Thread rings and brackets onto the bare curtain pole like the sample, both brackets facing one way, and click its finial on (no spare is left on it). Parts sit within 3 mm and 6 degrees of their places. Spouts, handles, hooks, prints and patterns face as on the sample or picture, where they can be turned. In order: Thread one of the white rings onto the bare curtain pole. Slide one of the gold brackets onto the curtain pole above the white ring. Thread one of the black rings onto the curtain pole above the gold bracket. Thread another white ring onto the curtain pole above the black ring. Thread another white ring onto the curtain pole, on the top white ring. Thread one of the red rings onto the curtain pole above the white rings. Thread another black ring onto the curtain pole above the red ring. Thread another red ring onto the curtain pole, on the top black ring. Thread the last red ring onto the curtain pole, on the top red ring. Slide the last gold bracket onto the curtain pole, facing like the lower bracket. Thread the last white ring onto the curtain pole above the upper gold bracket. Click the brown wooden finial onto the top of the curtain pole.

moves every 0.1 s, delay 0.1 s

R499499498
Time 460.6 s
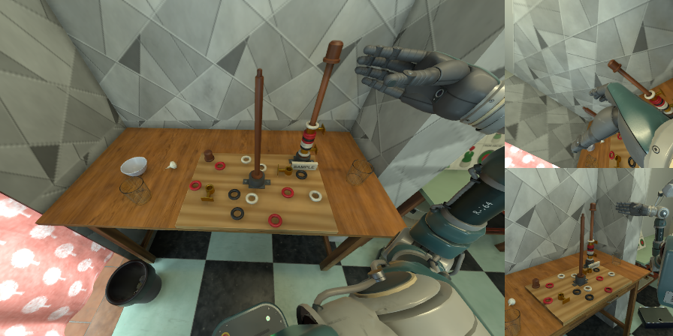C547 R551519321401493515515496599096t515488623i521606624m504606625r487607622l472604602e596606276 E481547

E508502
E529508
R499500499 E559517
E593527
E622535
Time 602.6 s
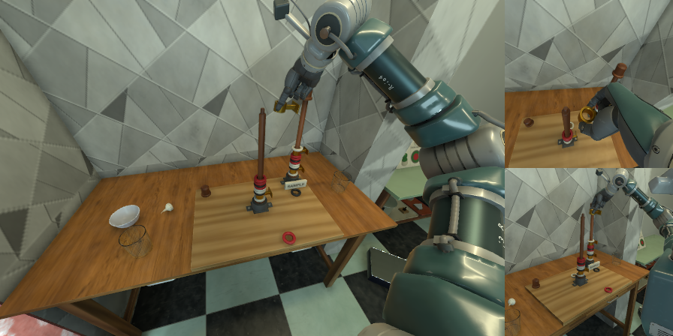C535 R521530370458590513529500596017t515524624i515567625m506545562r490543556l478542551e591538304 E475535

R494493500
R496497500
hold
R499499498
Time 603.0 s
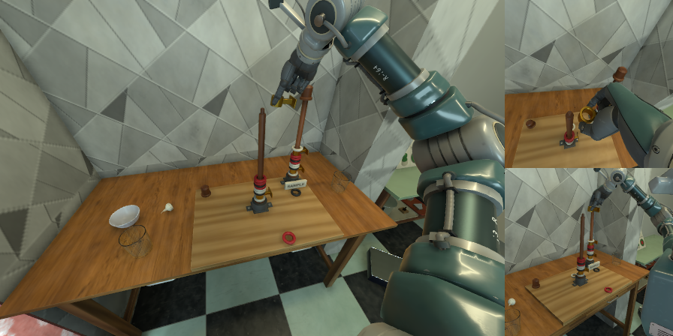C535 R519528371458590513530500595017t515524624i515567625m506545562r490543556l478542551e588535306 E475535

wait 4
R500499498
hold
R500499498
hold
hold
R490499502
R481500505t500515496
R476503507e488494507
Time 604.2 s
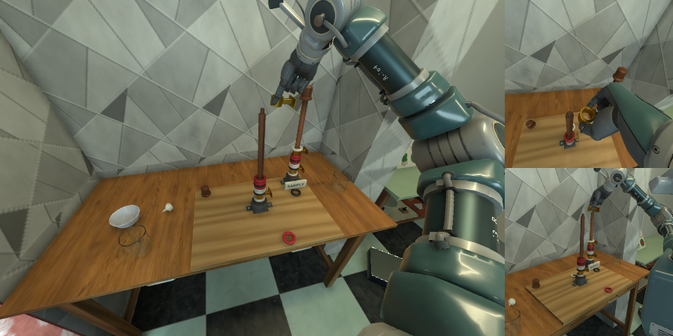C535 R517528372458590513530500596017t515524624i515567625m506545562r490543556l478542551e585534308 E475535

R478507506
R486513503
R495519500t500512497i502488497
R500520499t500507498i502492498
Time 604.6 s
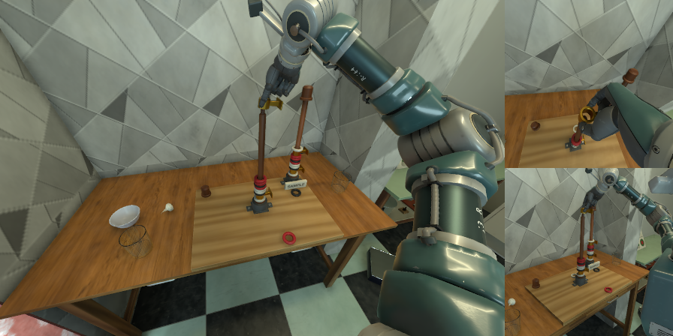C535 R510533375458590513530500595017t514524624i515567625m506545562r490543556l478542551e584535309 E475535

R500518498t500506499i501493499m500500501r500500501
R498520498m500500502l501499501
R499524498t501507499i501494499
R500534498r500500501
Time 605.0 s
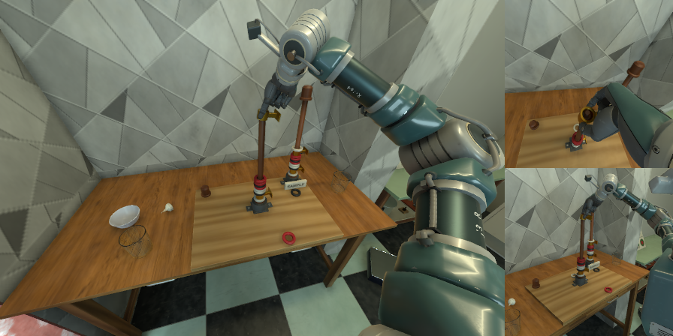C535 R510541375458590513530500595018t514523624i515568626m506545564r490543557l478541551e586539308 E475535

R500544498
R500550499
R500552499
R499552498e512517493
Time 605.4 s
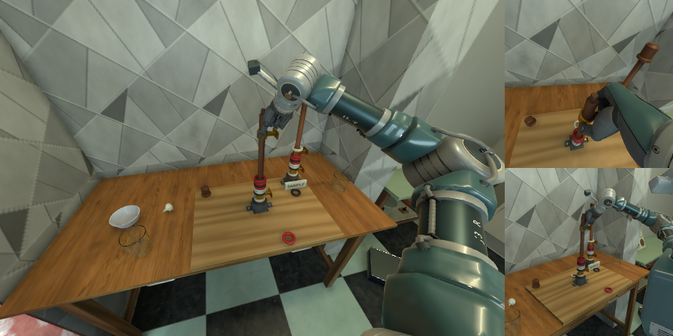C535 R510558375458590513530500595018t514523624i516568626m506545564r490542558l479541552e590545307 E475535

R499552498e511515493
R500551498t501508499i500492498m500500501l500500501e509514494
R500550498t501507499i500493498e506514496
R499544498t502508499e505513497
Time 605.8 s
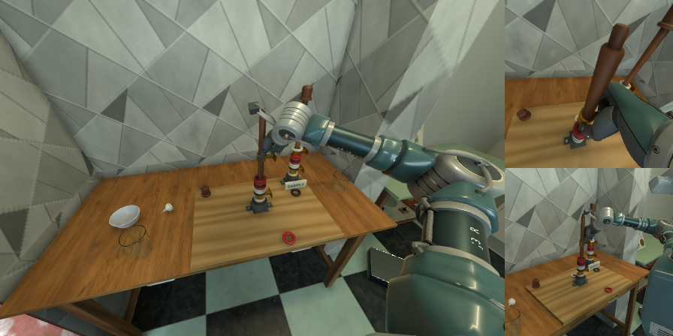C535 R510583375458590513530500595018t514523624i515568626m506545565r490542558l478541552e595553304 E475535

R499536498t502507499e503509498
R500524498t501507499
R500514499
R500507499
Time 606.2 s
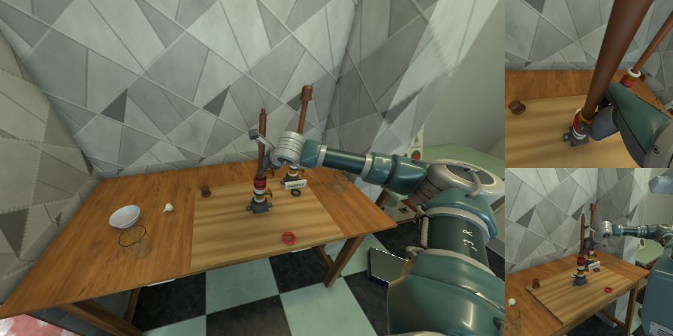C535 R510596375458590513530500595018t516523624i515568625m506545565r490543558l478541553e595555304 E475535

R499503499
hold
hold
hold
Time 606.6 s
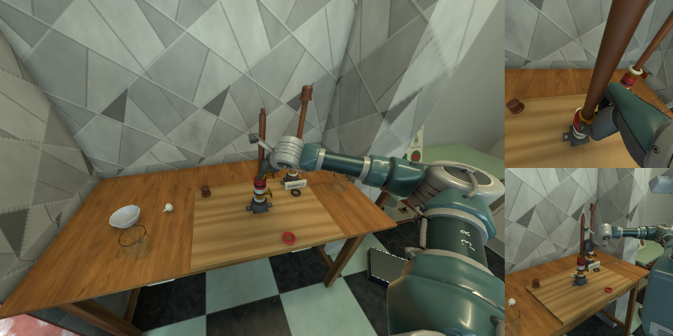C535 R510598375458590513530500595018t516523624i515568625m506545565r490543558l478541553e595556304 E475535

Rt500503499i501497499
R500499498t499500500i500500501
Rt500499500i500501500
Rt500498500i500501500
Rt500498500i500502499
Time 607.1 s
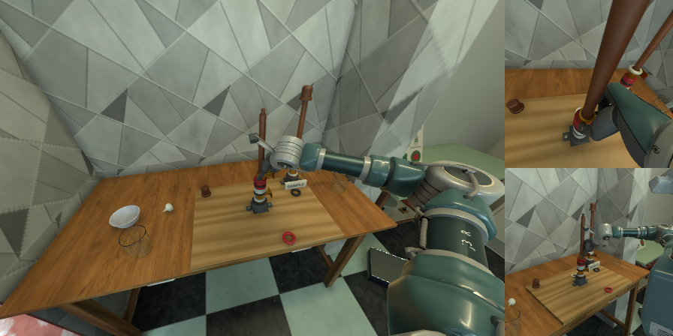C535 R510598375458590513530500595020t515522624i515569626m506545565r490543558l478541553e595556304 E475535

R499499499t500497500i500503500
Rt500492500i500509500m500499503r500499502l500499502
R500497499t500488500i500513500m500499505r500498504l500499504
R502491498t500490500m500499507r500500504
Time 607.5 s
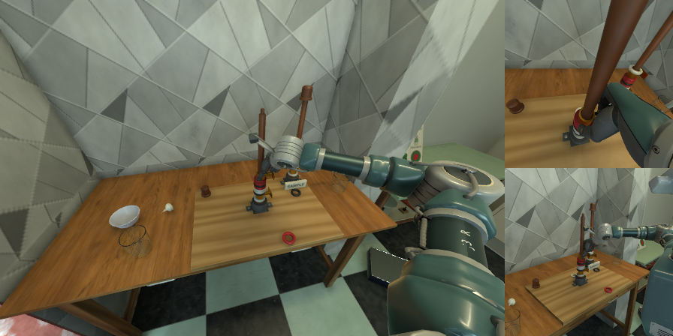C535 R510598375458590513530500595031t515515625i515578626m506544568r490541560l478540554e595556304 E475535

R505484495m500500506r500500504l500500503
R509476486499503495500t500498500r500500503
R511473475497507489500i500501500r500500502l500500502
R506486462495506486500m500500501r500500502
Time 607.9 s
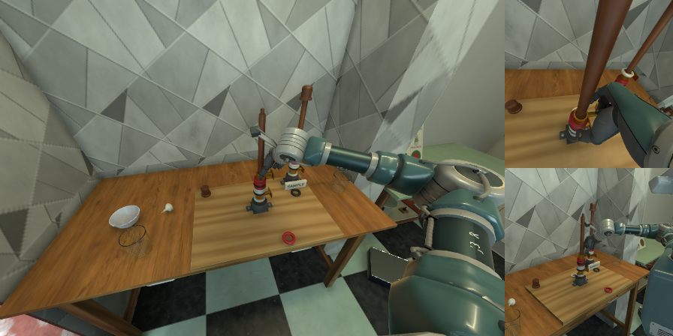C535 R513591371463592513533500594040t515509624i515584625m506544573r490541564l478540557e596554303 E475535

R498505453494502485500r500500502l501500501
R487523456494498484500r500499501
R477533466494496484500r500499501l501499501e472497523
R467538481494495485500e460499530
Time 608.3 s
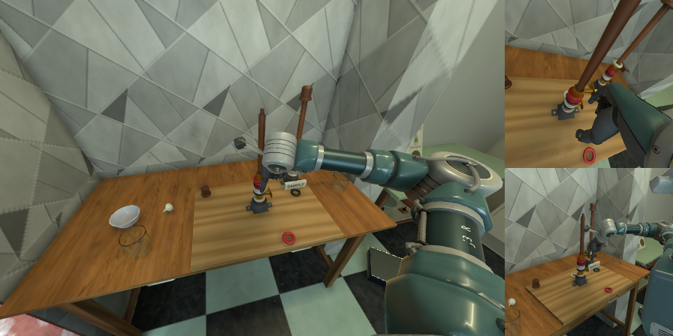C535 R512595355484598506535500594040t515509624i515584625m506544574r490541565l479540559e592552306 E475535

R461538495495494486500e451503532
R459536509496494487500e445505530
R460533520497495487500
R463529529497496488500
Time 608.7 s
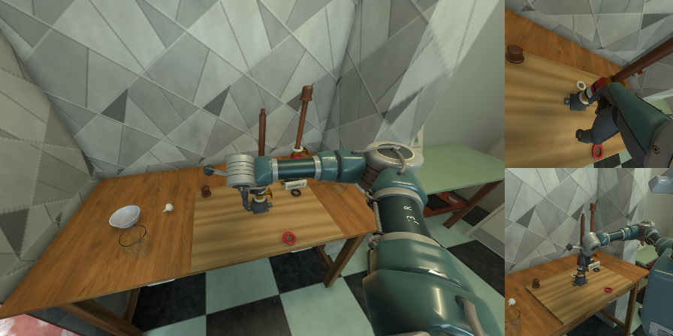C535 R495612356506600498527500596040t515509625i515584625m506544574r490540566l479539559e567553322 E475535

R467526535497497489500
R473524540497497489500
R479522545498498488500
R488521548498499487500
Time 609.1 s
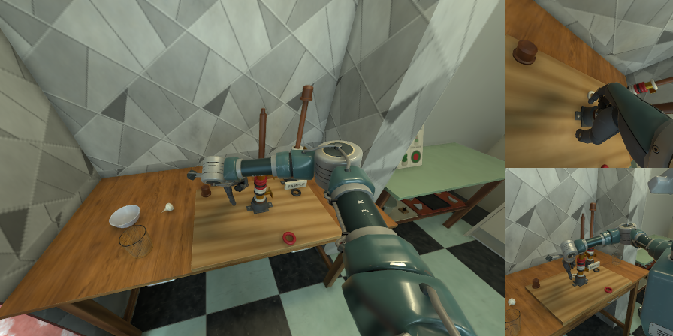C535 R485622370521597494523501597040t515509625i515584625m506544574r490540566l479539559e550556326 E475535

R498520549498499486500
R514520546497500486500
R528519540497500485500
R540518528498501485500
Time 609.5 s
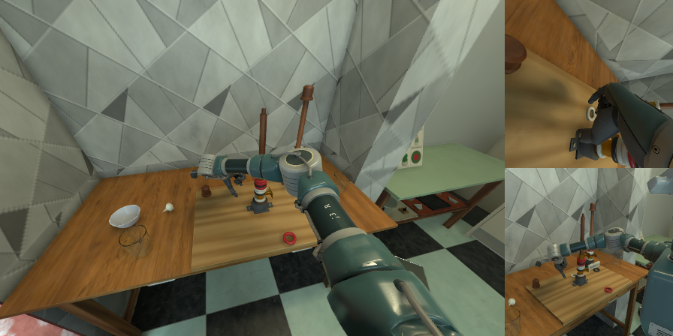C536 R489631391543589489523501597040t515509625i515584625m506544574r490540566l479539559e529563326 E475535

R546517517498501485500
R543514507498500486500
R534512501498500488500
R520508498498500491500
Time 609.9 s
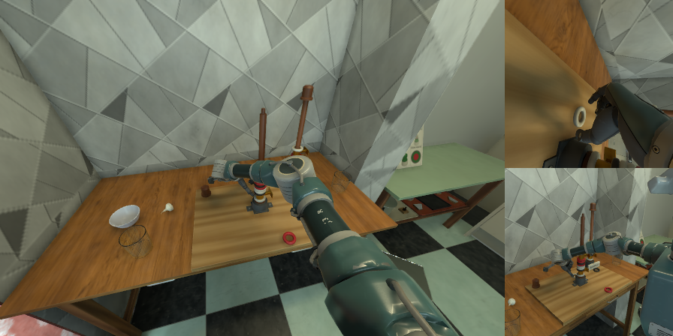C536 R505637396559580485524500597040t515509625i515584625m506544574r490540566l479539559e528566326 E475535

R509504498499500494500
R502502498500500496500
R501500498500500498500
hold
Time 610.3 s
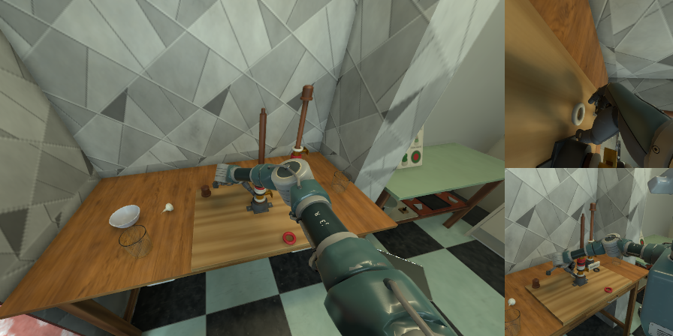C536 R509639396565574484524500597040t515509625i515584625m506544574r490540566l479539559e528569326 E475535

hold
hold
hold
R499505499t500504500i500497500
R499511499i500495500
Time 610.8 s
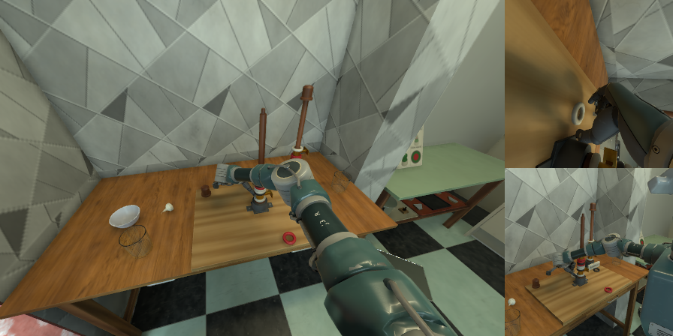C536 R510639396565574484524500597040t515509625i515584625m506544574r490540566l479539559e527569326 E475535

R500512498t500501500i500498500
R500507498t500501500i500498500
R500503498t500506500i500494500m500500499r500500499l500500499
Rt501511499i501489499m500500497r500500497l500500497
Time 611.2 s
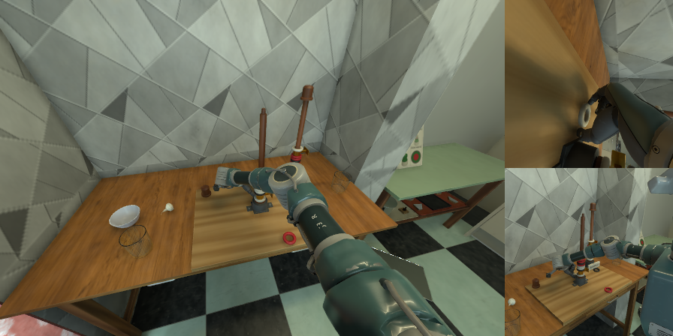C536 R509642396565574484524500597035t514512624i515581625m506544574r490540566l479539559e526571325 E475535

Rl501500497
R500502498t502507499i502494499m500500497r500500497
Ri501493500m500500497r500500497l501501498
Rt502503500i501495500m500500497l500500498
Rt502504500i501494500m500500497r500501498l500501498
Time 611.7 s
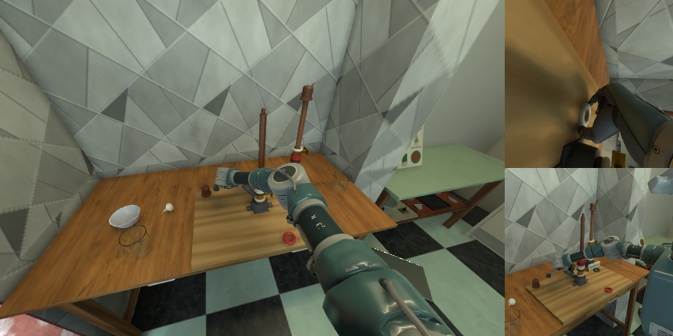C535 R509643396565574484524500597029t514517624i514577625m506544570r490540562l479539556e526572325 E475535

R500501498t502507500i502491499m500500497r500501498l500501498
R500500498m500500497r500501497
Rt502508499i502490499m500500497l500501498
R500500497t502509499r500501497
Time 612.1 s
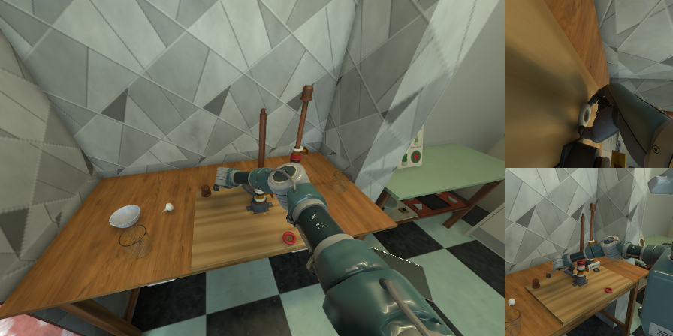C535 R509642396565574484524500597029t514517624i515577625m506544566r490541559l479541553e526572325 E475535

Ri501490499m500501498l500501498
hold
R500499498t501508499m500501498r499501499
R499497498
R494491497500501500500
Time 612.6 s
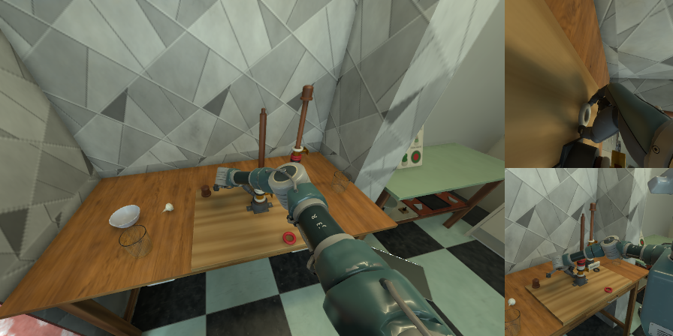C536 R510642396565574484524500597028t514517624i515577625m506545563r490542557l478542551e526571325 E475535

R486483494
R474480488500502500500
R465481480500503500500
R463486470500504500500
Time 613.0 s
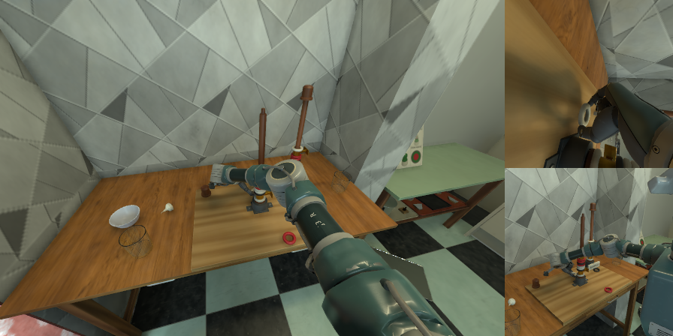C536 R502636393565574483526500597029t515517624i515576625m506545562r490543556l478542551e520568325 E475535

R467491462
R473500457500502500500
R478507456
R480514460
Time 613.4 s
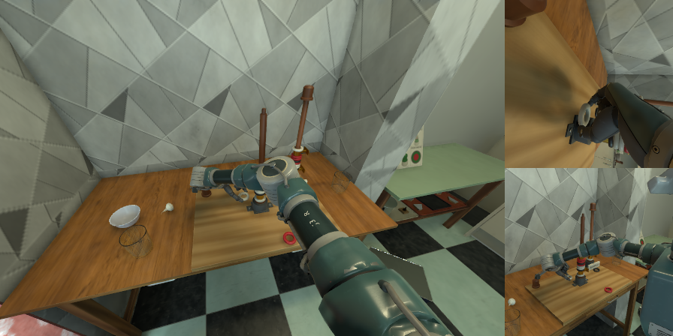C536 R489634377564575481529500596029t515517624i515576625m506545562r490543556l478542551e518567324 E475535

R483516468500501500500
R488516478
R493514487
R496508494
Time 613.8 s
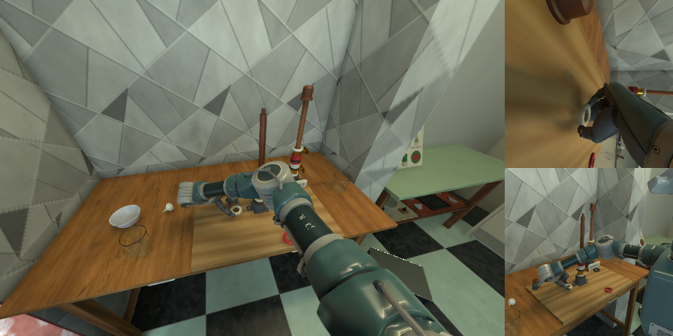C535 R483641366564574480530500595029t515517624i515576625m506545562r490543556l478542551e515570323 E475535

hold
hold
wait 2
R501499499
R501499500
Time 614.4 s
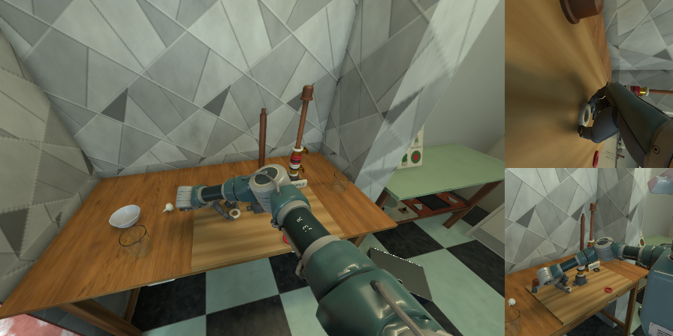C535 R482642365564574480530500595029t514517624i515576625m506545562r490543556l478542551e514571323 E475535

hold
hold
hold
Rt500504500i501495500
R500498498t499500500i500499500
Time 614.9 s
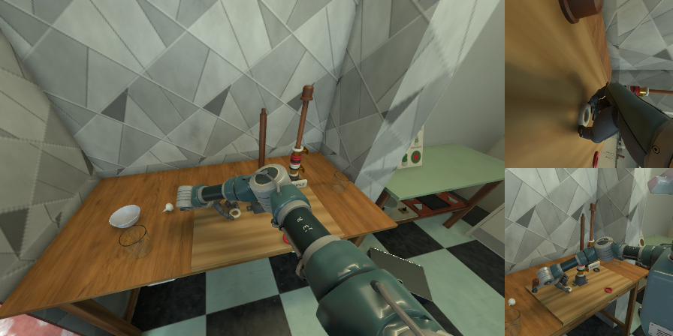C535 R482642366564574480530500595029t514517624i515576626m506545562r490543556l478542551e514571323 E475535

Rt500499500i500501500
Rt500499500i500502500
Rt500498500i500502500
Rt500497500i500503500
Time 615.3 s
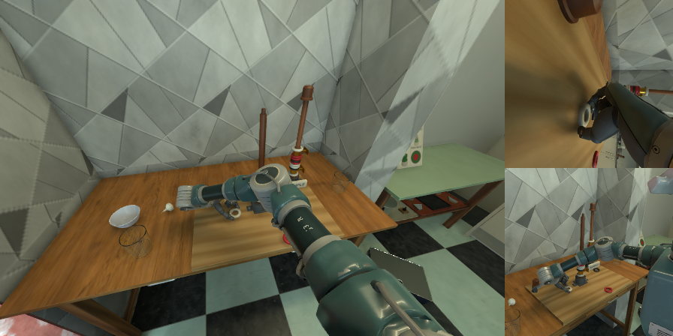C535 R482642365564574480530500595032t514515624i515578626m506545562r490543556l478542551e514571323 E475535

Rt501492500i500508500m500499504r500499502l500498502
R500498499t501492500i500509500m500499506r500498506l501497503
R500492499i500506500l501498506
R499486500500501501500m500500506r500499503l500500504
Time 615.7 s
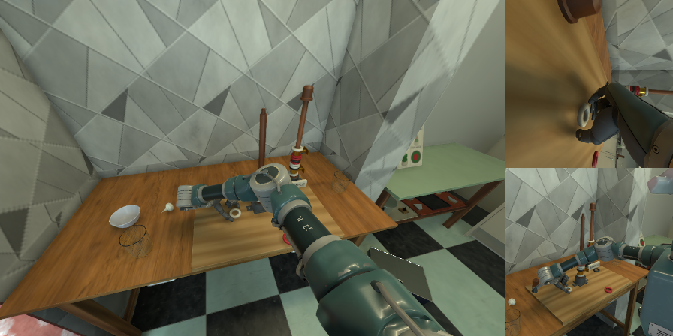C536 R483642365564574480530500595042t515508625i515586626m506544567r490541560l479539554e514571323 E475535

R497482503502502507500m500500506r500500502l500500503
R494481508504502513500r500500502l500500502
R493479513506503516500m500500503
R492475515506504517500r500500502l501500502
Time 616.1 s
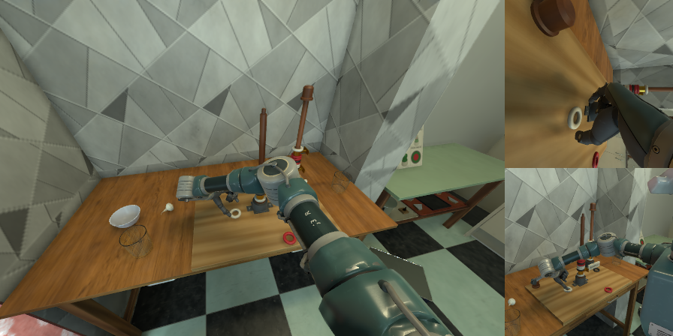C535 R480634369551584482533500594045t515506624i515587626m506544574r490540564l478539558e520565325 E475535

R494473512506505517500r500500502
R497472507507504517500r500500502
R503475499507504517500
R508478492507504517500e541495503
